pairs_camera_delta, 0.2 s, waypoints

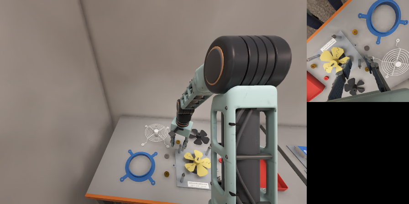R 140 246 717, 0 81 59, -88 -27 38, 48. Base. Camera 1574, 0 -81 -58

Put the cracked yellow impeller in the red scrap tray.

position x=+50 y=-6 z=-31 rotation rx=-0.5 ry=+0.1 rz=-0.1 | base forward=+0 left=+0 turn_left=+0.0
